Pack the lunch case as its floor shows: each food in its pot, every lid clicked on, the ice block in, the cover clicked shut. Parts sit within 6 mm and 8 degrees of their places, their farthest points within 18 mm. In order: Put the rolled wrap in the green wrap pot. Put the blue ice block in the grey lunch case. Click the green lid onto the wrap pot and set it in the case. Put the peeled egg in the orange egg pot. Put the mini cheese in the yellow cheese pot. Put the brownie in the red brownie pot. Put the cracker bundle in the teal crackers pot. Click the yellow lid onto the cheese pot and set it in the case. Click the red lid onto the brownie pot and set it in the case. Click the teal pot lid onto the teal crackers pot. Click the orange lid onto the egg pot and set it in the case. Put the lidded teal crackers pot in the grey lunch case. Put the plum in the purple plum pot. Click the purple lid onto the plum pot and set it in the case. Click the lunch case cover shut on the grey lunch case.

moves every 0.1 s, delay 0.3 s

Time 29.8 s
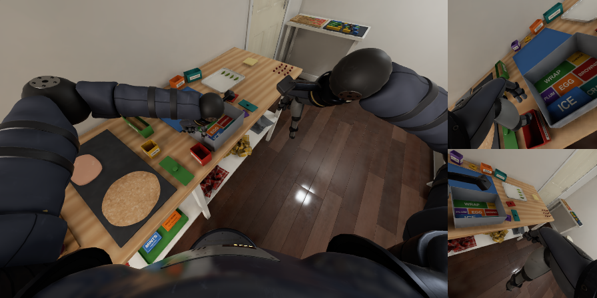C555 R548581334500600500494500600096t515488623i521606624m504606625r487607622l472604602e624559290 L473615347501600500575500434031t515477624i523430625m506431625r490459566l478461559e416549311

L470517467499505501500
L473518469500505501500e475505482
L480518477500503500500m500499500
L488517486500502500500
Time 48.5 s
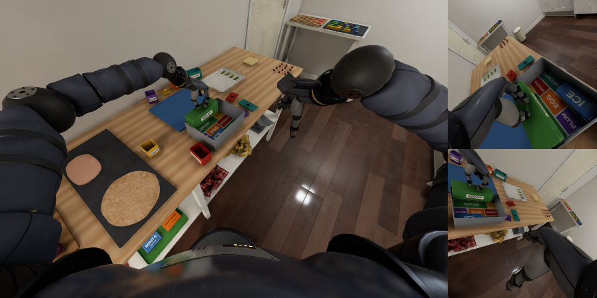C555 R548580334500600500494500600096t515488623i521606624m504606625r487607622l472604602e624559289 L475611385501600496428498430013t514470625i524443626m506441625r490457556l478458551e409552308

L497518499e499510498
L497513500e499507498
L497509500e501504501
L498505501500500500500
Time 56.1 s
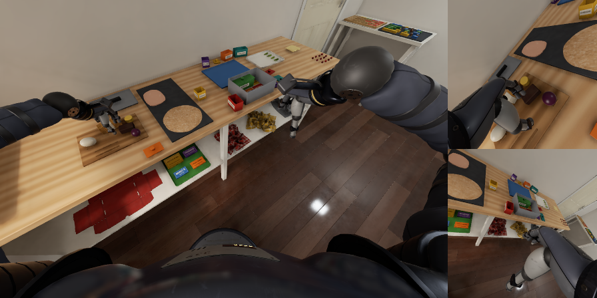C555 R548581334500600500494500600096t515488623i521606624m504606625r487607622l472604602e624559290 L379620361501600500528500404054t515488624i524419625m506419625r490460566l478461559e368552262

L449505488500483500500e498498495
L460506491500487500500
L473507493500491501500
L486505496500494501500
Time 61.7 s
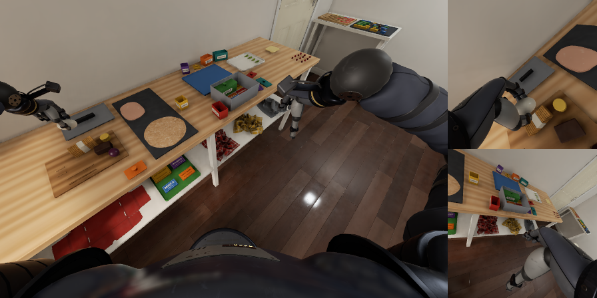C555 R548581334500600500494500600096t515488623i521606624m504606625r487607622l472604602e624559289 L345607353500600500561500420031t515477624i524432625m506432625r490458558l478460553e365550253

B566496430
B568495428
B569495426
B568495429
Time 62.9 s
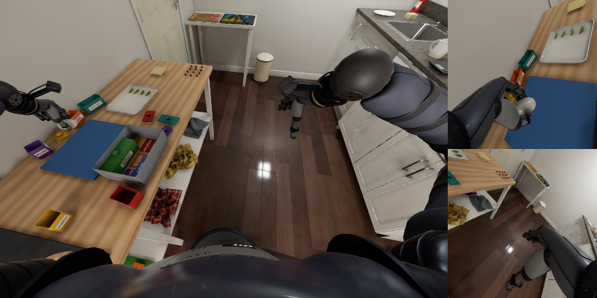C555 R549581334500600500494500600096t515488623i521606624m504606625r487607622l472604602e624559288 L345607353500600500560500420030t515477624i524432625m506432625r490458558l478460553e365550252

B519499480
L499498496 B511499491
R499499498 B506499499
B512499512
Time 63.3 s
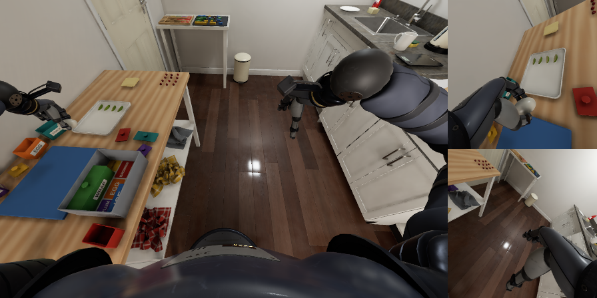C555 R548581334500600500494500600096t515488623i521606624m504606625r487607622l472604602e624559288 L345607352500600500560500420030t515477624i524432625m506432625r490458558l478460553e365550252

B525500529
R499502504 L499502502 B539501549
B549502563
R497501505 L497504503 B554503569
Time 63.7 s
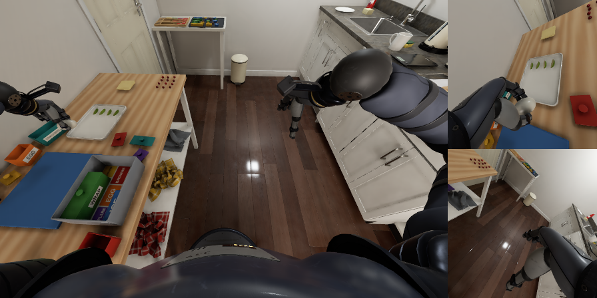C555 R548581334500600500494500600096t515488623i521606624m504606625r487607622l472604602e624560290 L345607353500600500561500420030t515477624i524432625m506432625r490458558l478460553e365550254

R497499501 B553503568
B547503561
B537502549
B524501532
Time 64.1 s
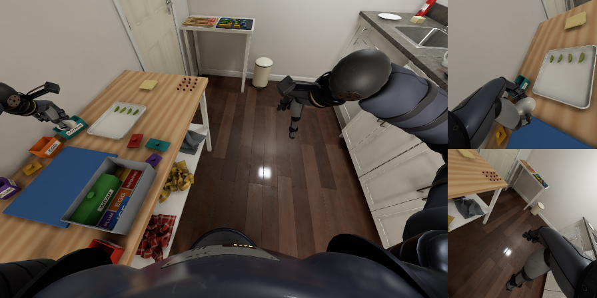C555 R548582334500600500494500600096t515488623i521606624m504606625r487607622l472604602e623559289 L344607352500600500560500420030t515477624i524432625m506432625r490458558l478460553e364550251

R502499497 L502497499 B510501514
R503499495 L503497499
hold
R501499498 L501498498
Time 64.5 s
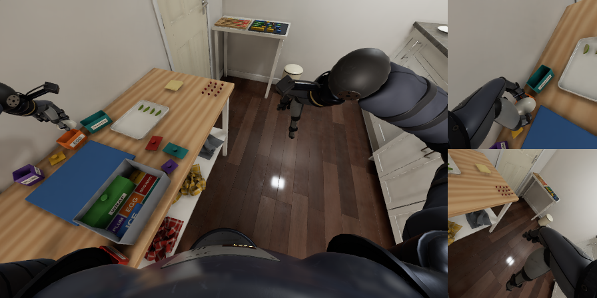C555 R548582334501600500494500600096t515488623i521606624m504606625r487607622l472604602e624559289 L345608351500600500561500420030t515477624i524432625m506432625r490458558l478460553e365550251

hold
hold
hold
hold
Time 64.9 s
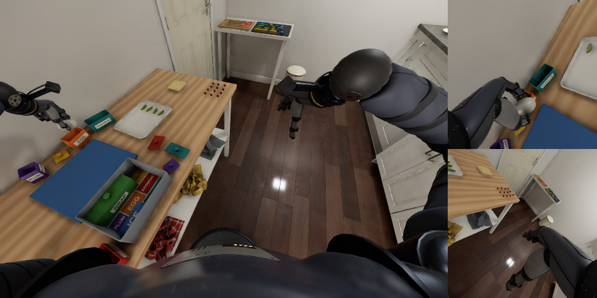C555 R548581334500600500494500600096t515488623i521606624m504606625r487607622l472604602e624560290 L345607353500600500561500420030t515477624i524432625m506432625r490458558l478460553e365550253

hold
hold
L496502502500497500500 B500500500
L492505502500493500500
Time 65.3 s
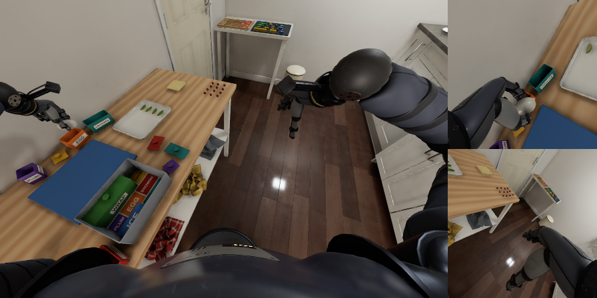C555 R548581334500600500494500600096t515488623i521606624m504606625r487607622l472604602e624559289 L345607352500600500561500420030t515477624i524432625m506432625r490458558l478460553e365550252

L488508503500488500500
L484510505500484500500
L483511506500483500500
L482511506500483501500
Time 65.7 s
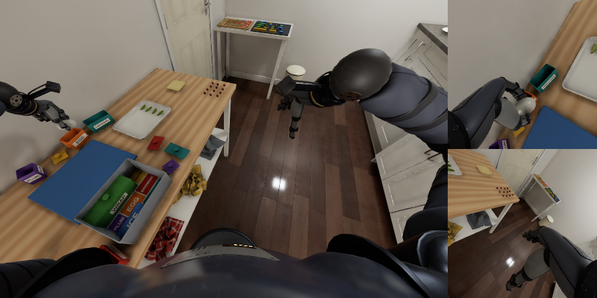C555 R548581334500600500494500600096t515488623i521606624m504606625r487607622l472604602e624559289 L343608353500600500565500424030t515477624i524432625m506432625r490458558l478460553e365550253

L482512506500483501500
L483511505500483500500
L483512505500483500500
L484512505500483500500
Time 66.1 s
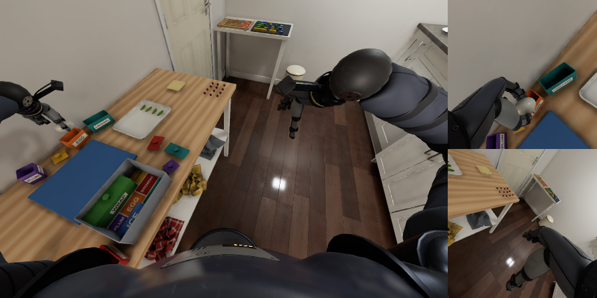C555 R548581334500600500494500600096t515488623i521606624m504606625r487607622l472604602e624559289 L336613355500600500582500442030t515477624i524432625m506432625r490458558l478460553e367551261

L488511504500486500500
L493508503500491501500
L497505501500495501500
hold
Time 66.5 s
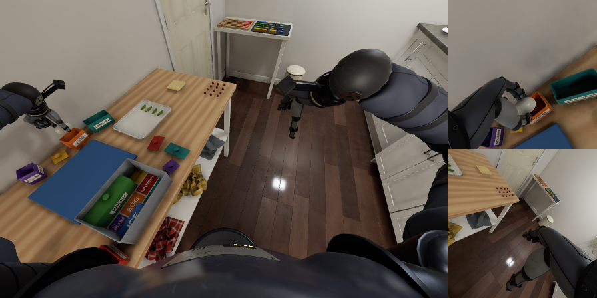C555 R548581334500600500494500600096t515488623i521606624m504606625r487607622l472604602e624559289 L328619357501600500594499466030t515477624i524432625m506432625r490458558l478460553e372554272

L500500499
hold
L500500500
hold
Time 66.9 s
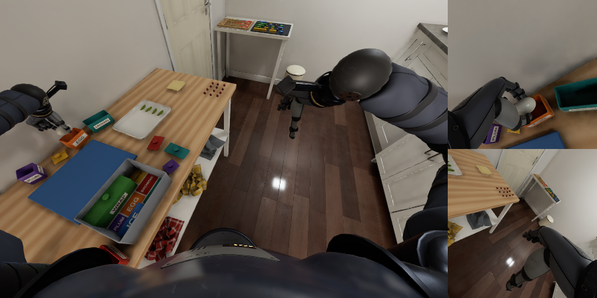C555 R548581334500600500494500600096t515488623i521606624m504606625r487607622l472604602e624559289 L326621358500600500597500474030t515477624i524432625m506432625r490458558l478460553e374556276

hold
hold
L500504500
L501508500
L501509499
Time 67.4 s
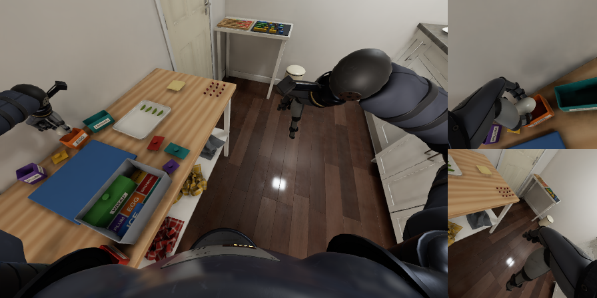C555 R548581334500600500494500600096t515488623i521606624m504606625r487607622l472604602e624559289 L326621358500600500597500474030t515477624i524432625m506432625r490458558l478460553e374556276

L500507499500501500500
L500505499
L501504500
L501502500
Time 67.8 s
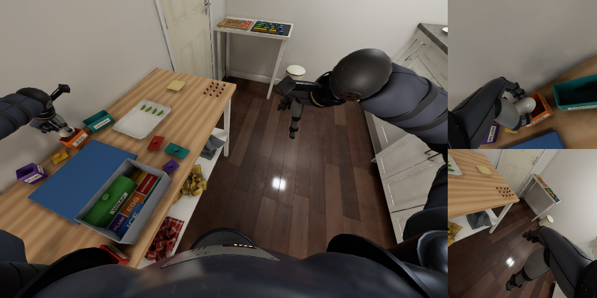C555 R548581334500600500494500600096t515488623i521606624m504606625r487607622l472604602e624559289 L326625358500600500597500474030t515477624i524432625m506432625r490458558l478460553e375557276

hold
hold
hold
hold
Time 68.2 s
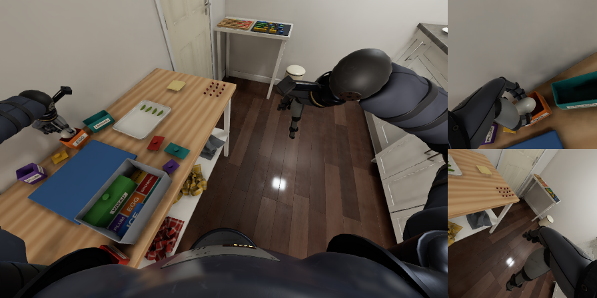C555 R548581334500600500494500600096t515488623i521606624m504606625r487607622l472604602e624559289 L326626358500600500596500473030t515477624i524432625m506432625r490458558l478460553e375558276

L500500500t500495499i500502500m500502500
L500501500t500498500i500501500m500501500
Lt500501500i500499500m500499500
Lt500503500i500498500m500498500
Lt500503500i500496500m500497500
Lt500504500i500496500m500496500
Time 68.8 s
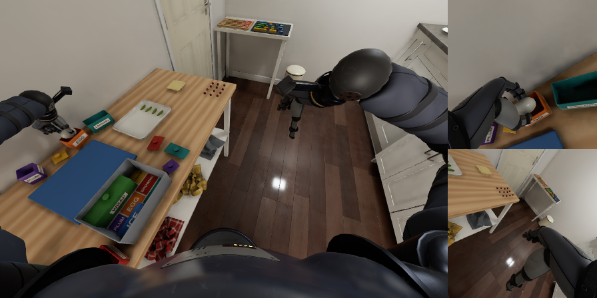C555 R548581334500600500494500600096t515488623i521606624m504606625r487607622l472604602e624559289 L326627358500600500596500473031t515478624i524432625m506431625r490458558l478460553e375558276

Lt500505500i500493500m500493500r500500502l500501502
Lm500494500l500501504
Li500496500r501503504
Lr500502504l501500504
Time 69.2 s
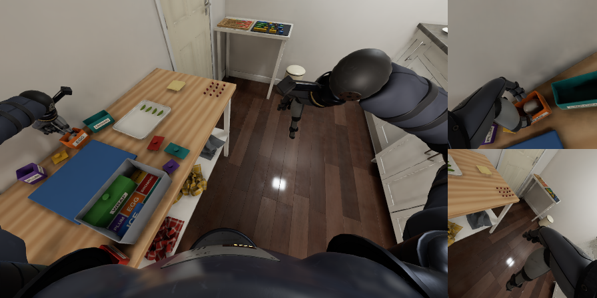C555 R548581334500600500494500600096t515488623i521606624m504606625r487607622l472604602e624559289 L326626358500600500596500473039t515482624i524427625m506427625r490458558l478460553e375558276

Lm500499500r500501505l501500502
hold
L500499500l500500501
L500492500e499494500
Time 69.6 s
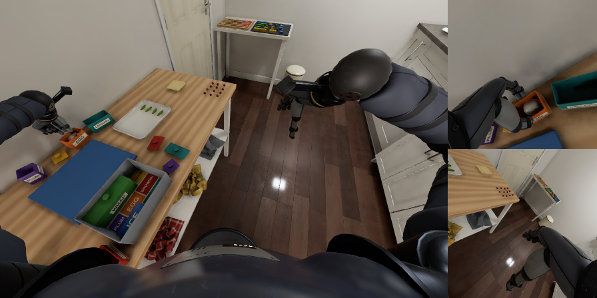C555 R548581334500600500494500600096t515488623i521606624m504606625r487607622l472604602e624559289 L326626358500600500596500473047t515485624i524422625m507422625r490460563l478461558e375558276

L500483500e498488498
L501473498e495487495
L503466497
L507475493
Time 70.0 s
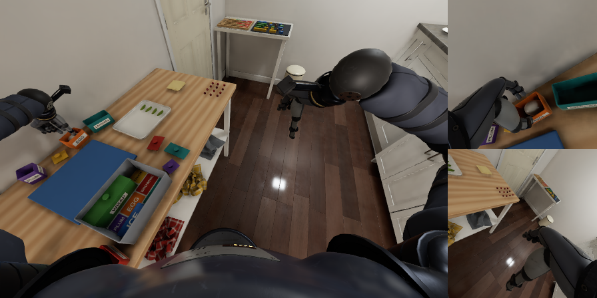C555 R548581334500600500494500600096t515488623i521606624m504606625r487607622l472604602e624559289 L326624358500600500596500473048t515485624i524422625m507422625r490460566l478461559e375557276

L510489489
L507498491
hold
hold
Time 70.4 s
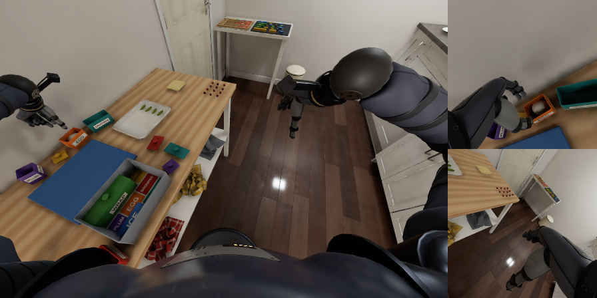C555 R548581334500600500494500600096t515488623i521606624m504606625r487607622l472604602e624559289 L328613356500600500596500473048t515485624i524422625m507422625r490460566l478461560e372551272

hold
L501500500
B496500505
B487500516
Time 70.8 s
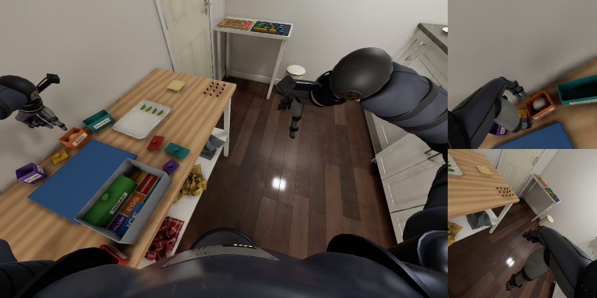C555 R548581334500600500494500600096t515488623i521606624m504606625r487607622l472604602e624559289 L330612354500600500596500473048t515485624i524422625m507422625r490460566l478461560e370551269

B477499529
L498498495 B467499540
R498497496 L497498494 B459498549
B452497558
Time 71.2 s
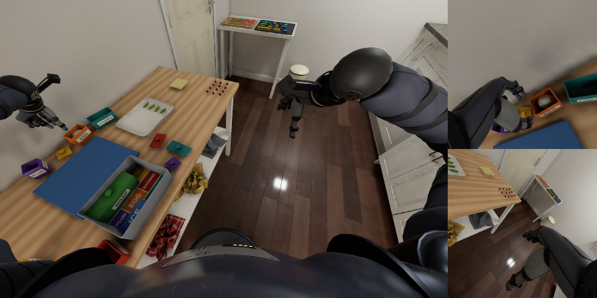C555 R548582334500600500494500600096t515488623i521606624m504606625r487607622l472604602e624559288 L330613354500600500596500473048t515485624i524422625m507422625r490460566l478461560e371551270

R500500499 L500499498 B446497565
R500500499 L500499499 B441496568
L501498498 B439496573
L500498497 B438496575
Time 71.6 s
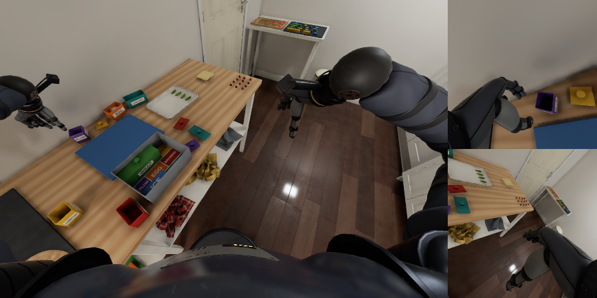C555 R548581334500600500494500600096t515488623i521606624m504606625r487607622l472604602e625559289 L329613353500600500596500474048t515485624i524422625m507422625r490460566l478461560e372551274

B438496574
B439496572
B443496568
B448497562
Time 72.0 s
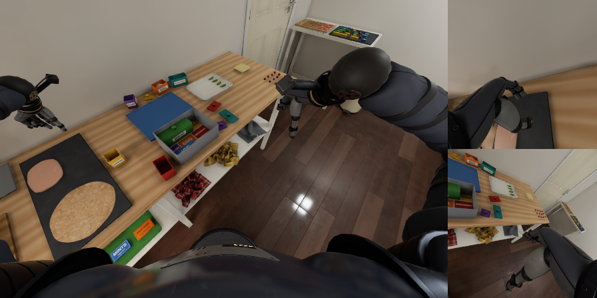C555 R548581334501600500494500600096t515488623i521606624m504606625r487607622l472604602e626559290 L329613354500600500596500473048t515485624i524422625m507422625r490460566l478461560e372551276

B455497553
L502500503 B462498544
B471498534
R502501502 B480499522
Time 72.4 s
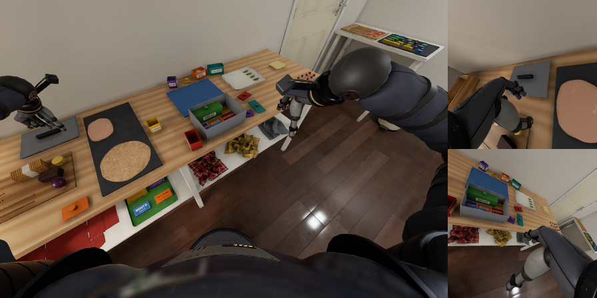C555 R548581335501600500494500600096t515488623i521606624m504606625r487607622l472604602e625559291 L329612354500600500596500473048t515485624i524422625m507422625r490460566l478461560e371551274

L502501503 B490499510
R502501502 L503501504
hold
hold
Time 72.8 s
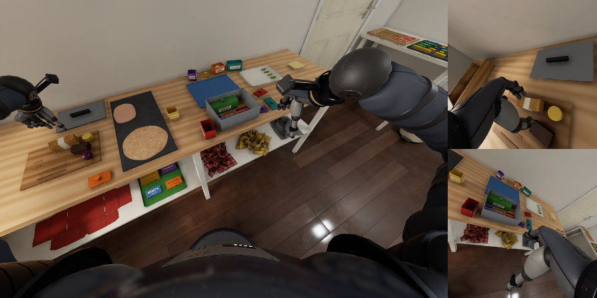C555 R548581335501600500494500600096t515488623i521606624m504606625r487607622l472604602e624559291 L329612354500600501596500473048t515485624i524422625m507422625r490460566l478461560e371551270

hold
hold
R500500499
hold
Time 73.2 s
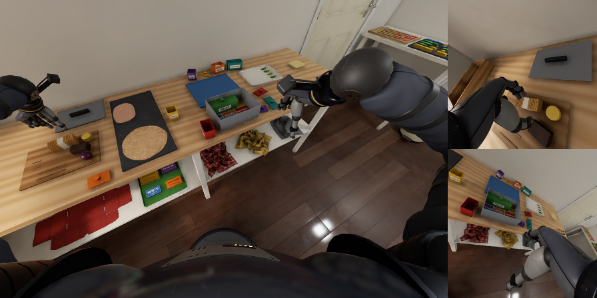C555 R548581334500600500494500600096t515488623i521606624m504606625r487607622l472604602e624559289 L330613354500600500596500473048t515485624i524422625m507422625r490460566l478461560e370551268

hold
hold
L500500500t500501500i500499500 B500500500
L503504503500503500500t500502500i500497500m500498500
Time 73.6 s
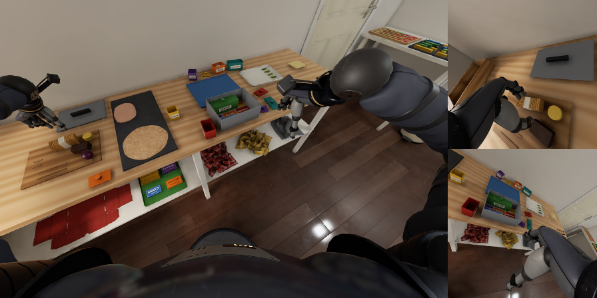C555 R548581334500600500494500600096t515488623i521606624m504606625r487607622l472604602e624559289 L330612354500600500596500473048t515485624i524422625m507422625r490460566l478461560e370551269

L508509507500508500500
L513514513500513500500t500502500
L515519516500516500500
L513525513500518500500
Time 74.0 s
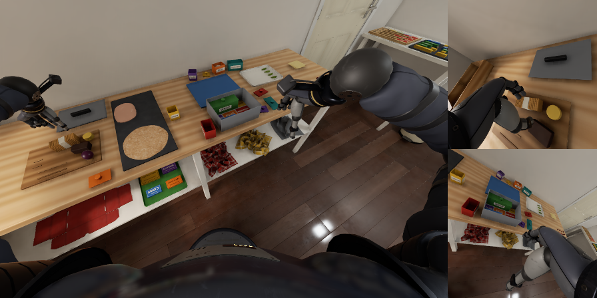C555 R548581334500600500494500600096t515488623i521606624m504606625r487607622l472604602e624559289 L331614355500600500595500470050t515486624i524420625m507420625r490460566l478461560e371551269

L509527509500517500500
L505523505501514500500
L503517502501510500500
L501510500500506500500
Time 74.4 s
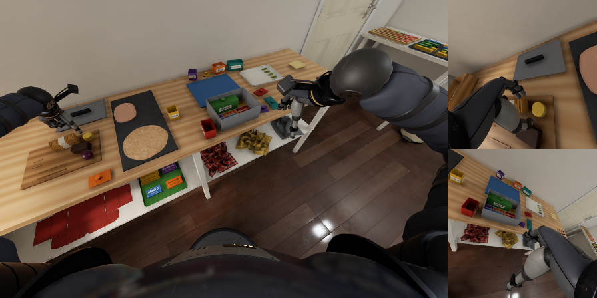C555 R548581334500600500494500600096t515488623i521606624m504606625r487607622l472604602e624559289 L336623361500600499585500447053t515487624i524419625m507420625r490460566l478461560e371554270

L500504500
hold
hold
hold
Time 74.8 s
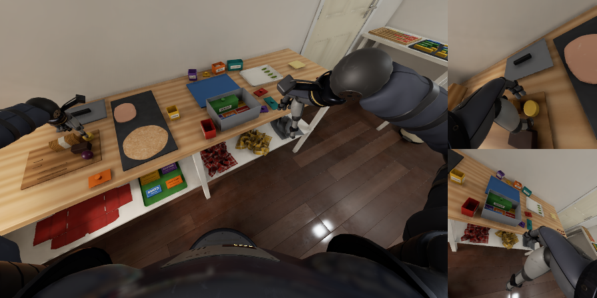C555 R548581334500600500494500600096t515488623i521606624m504606625r487607622l472604602e624559289 L337630362500600500577500436053t515487624i524419625m507420625r490460566l478461560e372557270

L500505500
L500511500
L500513501
L500512500
L500509500
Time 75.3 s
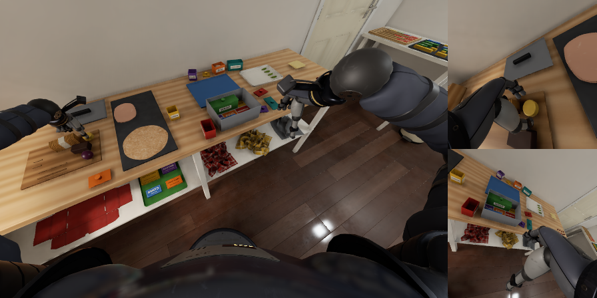C555 R548581334500600500494500600096t515488623i521606624m504606625r487607622l472604602e624559289 L337632362500600500577500436053t515487624i524419625m507420625r490460566l478461560e372558271

L500506500
hold
hold
hold
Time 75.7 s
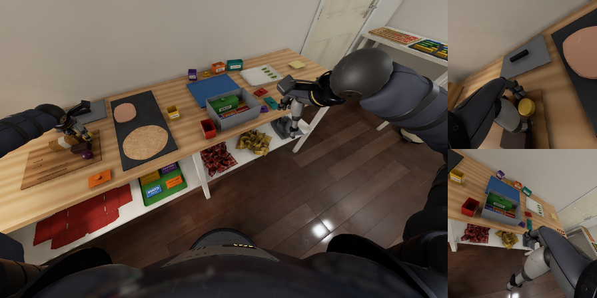C555 R548581334500600500494500600096t515488623i521606624m504606625r487607622l472604602e624559289 L337636362500600500577500436053t515487624i524419625m507420625r490460566l478461560e373560272

L500500500t500494500i500505500m500505500
L500501500
Li500505500m500505500
Lt500496500i500505500m500505500
Lt500496500i500505500m500505500
Lt500496500i500505500m500505500
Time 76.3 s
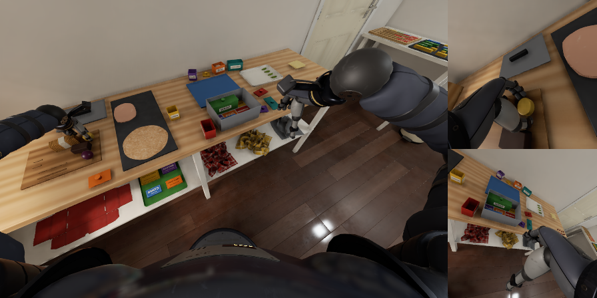C555 R548581334500600500494500600096t515488623i521606624m504606625r487607622l472604602e624559289 L337637362500600500577500436045t515483624i524423625m507423625r490460566l478461560e373561273

Lt500496500i500505500m500505500
Lt500501500i500505500m500501500
Lt500498500i500501500m500502500
Lt500493499i499501500m500503499r500500498l501500498
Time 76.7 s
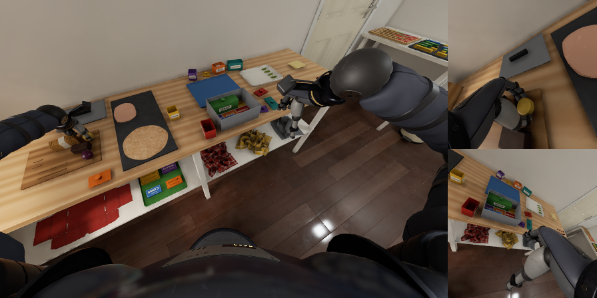C555 R548581334500600500494500600096t515488623i521606624m504606625r487607622l472604602e624559289 L337637362500600500577500436035t515479624i524429625m507429626r490460566l478461560e373561273

Lr500500497
Lt501492499i500503500m500504499r500500497l501500497
Li500504499r500500497
L500497500r500500497l500500498
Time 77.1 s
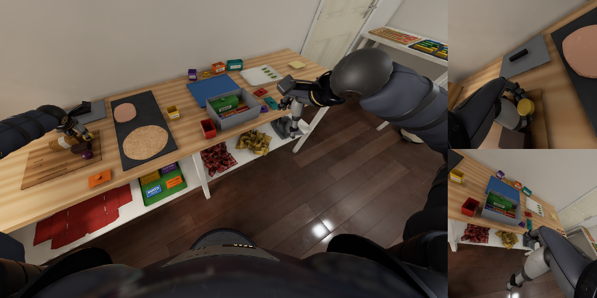C555 R548581334500600500494500600096t515488623i521606624m504606625r487607622l472604602e624559289 L337637362500600500577500436034t515480625i524431626m507430626r490460566l479461559e373561273

L500493500t500493499l500500498
L502486501500501500500e498491496
L508480503500503500500r500499498l500499498e497489497
L523476509500505500500e498490497
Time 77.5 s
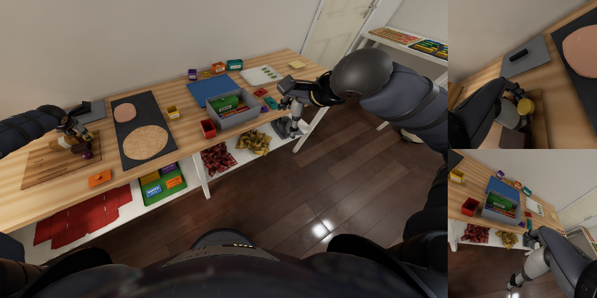C555 R548581334500600500494500600096t515488623i521606624m504606625r487607622l472604602e624559289 L337637362500600500577500437033t515479625i524431626m507431626r490460562l479460556e373560272

L538476515500507500500e500491501
L547482519500508500500e504492508
L550490521500508499500e507495513
L551494521500508499500e510498518
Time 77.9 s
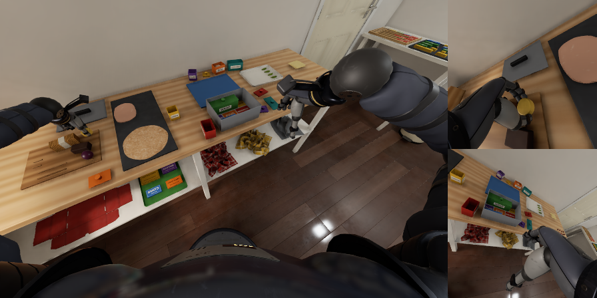C555 R548581334500600500494500600096t515488623i521606624m504606625r487607622l472604602e624559289 L342629364500600500574500433033t515479625i524431625m507431626r490460559l478460554e372557271

L551495521500508500500e512497520
L551496521500508500500
L550496520500508500500
L551496521500508500500
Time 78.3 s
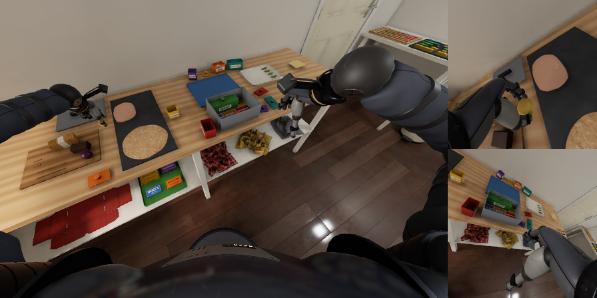C555 R548581334500600500494500600096t515488623i521606624m504606625r487607622l472604602e624559289 L363622373500600500566500425033t515479625i524431625m507431626r490459559l478459553e374554276

L551496521500507500500
L550495521500507500500
L550495521500508500500e524498524
L550495520500508500500e526497524
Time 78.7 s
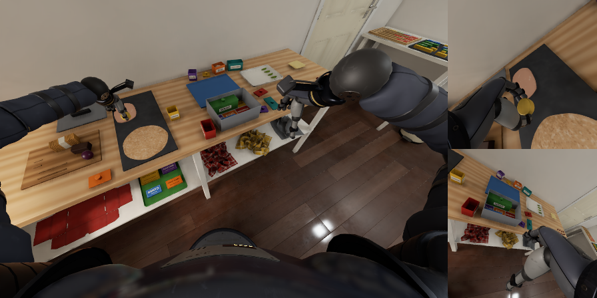C555 R548581334500600500494500600096t515488623i521606624m504606625r487607622l472604602e624559289 L386621383500600500556500417033t515479625i524431625m507431626r490459559l478459553e381554286

L551495520500508500500e528499523
L550498521500508500500e531500522
L548500520501508499500
L537506515501506500500
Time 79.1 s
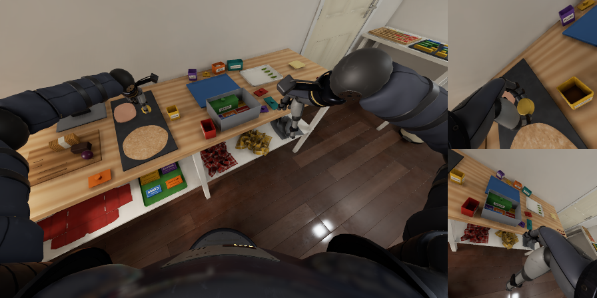C555 R548581334500600500494500600096t515488623i521606624m504606625r487607622l472604602e624559289 L408619393500600500546500411033t515479625i524431625m507431626r490459559l478459553e392553297

L524510510500504500500
L512508505
L504504501501501500500
hold
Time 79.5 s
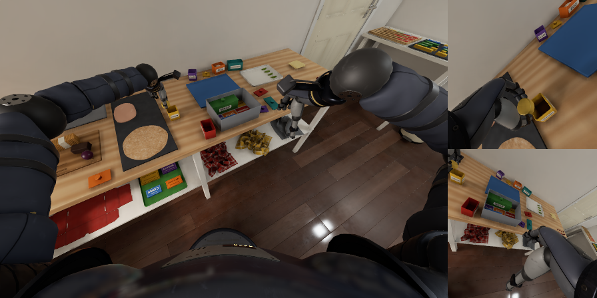C555 R548581334500600500494500600096t515488623i521606624m504606625r487607622l472604602e624559289 L428620401500600500536500407033t515479625i524431625m507431626r490459559l478459553e404555305

hold
L500500500
hold
hold
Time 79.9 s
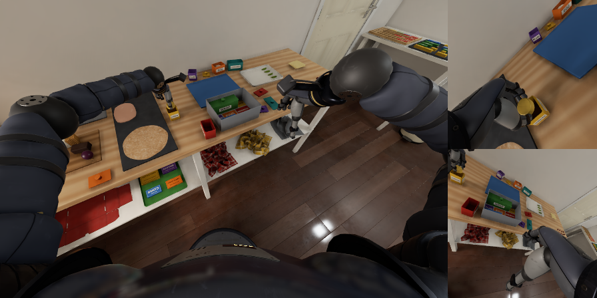C555 R548581334500600500494500600096t515488623i521606624m504606625r487607622l472604602e624559289 L432622403500600500534500406033t515479625i524431625m507431626r490459559l478459553e407557307

hold
L500504500
L500509500499500500500
L500509500
L500506500
hold
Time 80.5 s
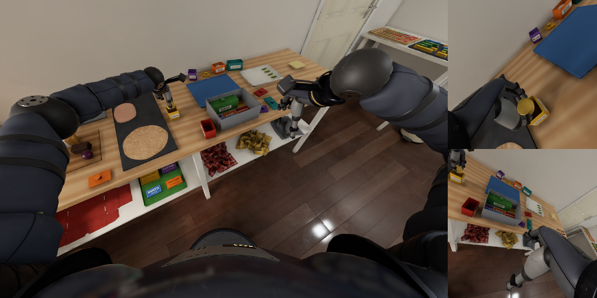C555 R548581334500600500494500600096t515488623i521606624m504606625r487607622l472604602e624559289 L432623403500600501534501406033t515479625i524431625m507431626r490459559l478459553e408557307

hold
hold
L500500500t500496499i500501499m500502499
L500501500t500499500i500501500m500501500
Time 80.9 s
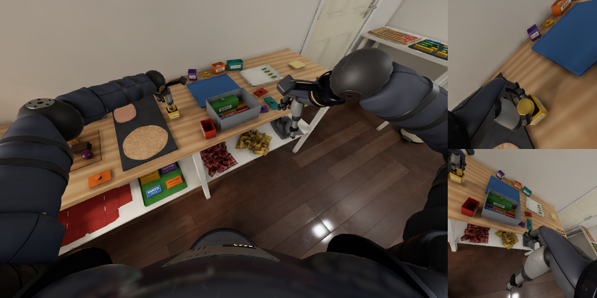C555 R548581334500600500494500600096t515488623i521606624m504606625r487607622l472604602e624559289 L432626403500600500533500406033t515479625i524431625m507431626r490459559l478459553e409559307

Lt500502500i500499500m500498500
Lt500503500i500497500m500497500
Lt500504500i500496500m500496500
Lt500505500i500493500m500492500r500500502l500500501
